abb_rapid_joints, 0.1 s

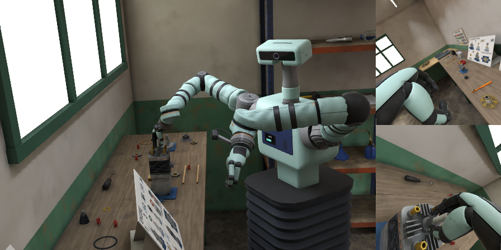R joints 91 101 -97 122 -149 111 -95, 376 -476 243, 0 0 -100, 16 -99 0, 14, tips 12 29 103, 20 55 104, 5 55 104. L joints 123 82 -112 104 -149 95 -95, 550 403 413, 41 11 -91, -44 -85 -30, 13, tips 14 -21 91, 14 -57 91, 6 -36 62. Torso joints 331. Base. Camera 1076 1280 886, -42 -86 -28, -89 45 -7
T_ROB_R: MoveAbsJ [90.8,101.4,-96.5,121.7,-149.2,111.0,-95.1], vmax, fine, tool0;
T_ROB_R: g_MoveTo 14.0;
T_ROB_R: Set_thumb [12.2,28.6,102.7];
T_ROB_R: Set_index [20.4,55.3,104.4];
T_ROB_R: Set_middle [5.2,55.0,104.4];
T_ROB_L: MoveAbsJ [122.8,82.3,-112.3,104.3,-149.5,95.0,-94.9], vmax, fine, tool0;
T_ROB_L: g_MoveTo 12.6;
T_ROB_L: Set_thumb [14.2,-21.5,90.9];
T_ROB_L: Set_index [14.2,-57.2,91.5];
T_ROB_L: Set_middle [5.6,-36.1,62.1];
Set_torso [330.8];
Set_base [0.0,0.0,0.0];

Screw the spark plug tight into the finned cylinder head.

T_ROB_R: MoveAbsJ [95.1,92.9,-101.1,111.1,-145.6,126.9,-82.6], vmax, fine, tool0;
T_ROB_R: g_MoveTo 0.0;
T_ROB_R: Set_thumb [16.2,49.6,94.7];
T_ROB_R: Set_index [18.2,43.5,101.3];
T_ROB_R: Set_middle [5.1,43.1,100.4];
T_ROB_L: MoveAbsJ [122.9,82.3,-112.3,104.3,-149.4,95.1,-95.0], vmax, fine, tool0;
T_ROB_L: g_MoveTo 12.9;
T_ROB_L: Set_thumb [14.1,-21.5,90.9];
T_ROB_L: Set_index [14.2,-57.6,91.6];
T_ROB_L: Set_middle [5.6,-36.4,61.8];
Set_base [0.0,0.1,0.0];
